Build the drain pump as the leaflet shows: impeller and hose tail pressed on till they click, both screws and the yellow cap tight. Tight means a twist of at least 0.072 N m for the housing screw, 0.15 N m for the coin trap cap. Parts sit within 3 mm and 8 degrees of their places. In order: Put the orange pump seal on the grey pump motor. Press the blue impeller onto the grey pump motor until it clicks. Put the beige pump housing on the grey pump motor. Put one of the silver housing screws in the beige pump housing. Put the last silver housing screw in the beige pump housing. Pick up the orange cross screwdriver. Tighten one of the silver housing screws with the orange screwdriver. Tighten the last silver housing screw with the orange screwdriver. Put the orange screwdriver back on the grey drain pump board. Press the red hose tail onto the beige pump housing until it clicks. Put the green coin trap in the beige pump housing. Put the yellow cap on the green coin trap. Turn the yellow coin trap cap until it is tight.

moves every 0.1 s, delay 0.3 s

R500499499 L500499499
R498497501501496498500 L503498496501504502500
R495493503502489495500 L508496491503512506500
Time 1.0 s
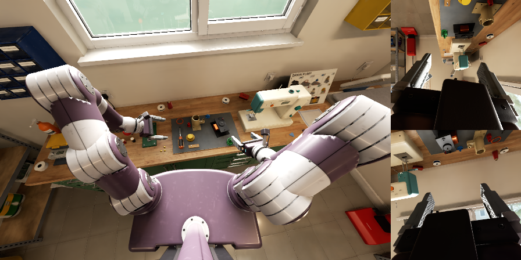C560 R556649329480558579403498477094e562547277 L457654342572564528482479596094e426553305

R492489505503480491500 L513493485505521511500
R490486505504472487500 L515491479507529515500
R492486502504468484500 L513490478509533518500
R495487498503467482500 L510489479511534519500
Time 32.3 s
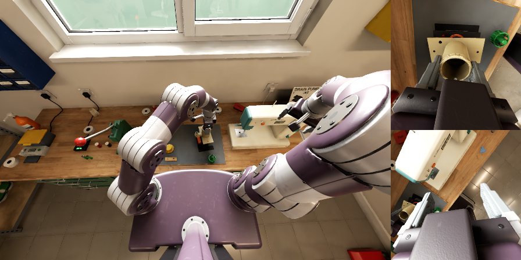C560 R598617326520595523576500434094e545532265 L514678356500600500503500400057e486572315

hold
L500502499
L500507499
L500512499
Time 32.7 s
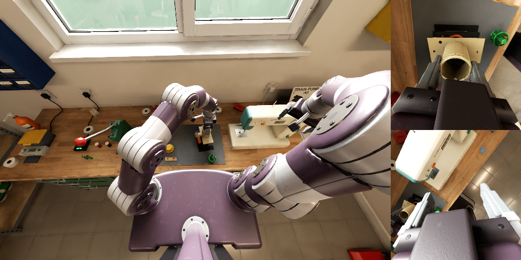C560 R598617326520595523576500434094e546532265 L514678356500600500504500400057e486573315

L499515499501501500500
L499512499
L499506499
hold
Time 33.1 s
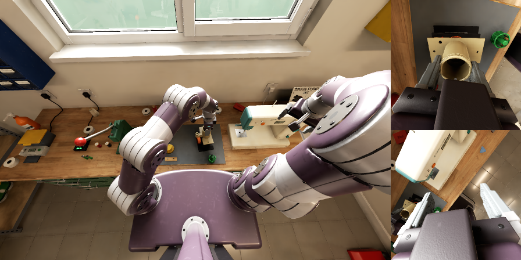C560 R598617326520595523576500434094e545532265 L515682356500600500503500400057e487576316

hold
hold
hold
hold
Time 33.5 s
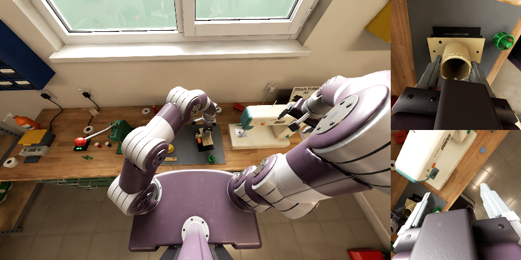C560 R598617326520595523576500434094e545532265 L515685356500600500503500400057e488577317

L499500499
L498502498
L498503498
L498504498
L499504499
L499505499
L499505499
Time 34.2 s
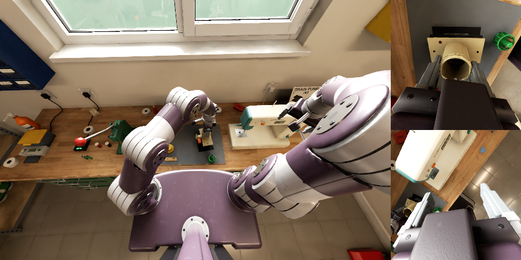C560 R598617326520595523576500434094e545532265 L514686356500600500503500400057e488578317

hold
hold
L499501499500500500520
hold
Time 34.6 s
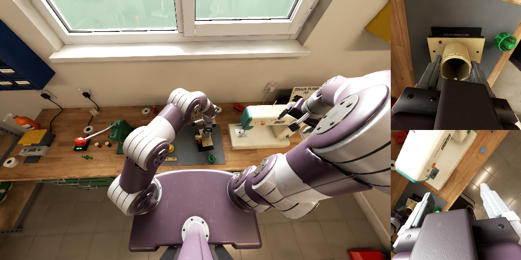C560 R598617326520595523576500434094e545532265 L514688356500600500503500400057e488579318

L499500499
hold
hold
L499491499
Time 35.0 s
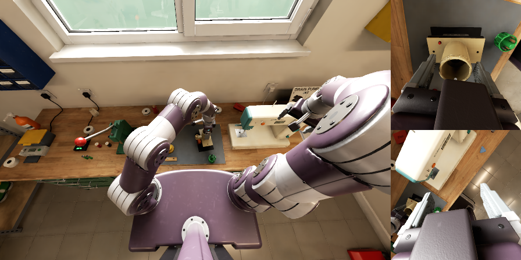C560 R598617326520595523576500434094e545532265 L514689356499600500502500400077e488580318

L499482499
L499477499
L499479499
L499486499
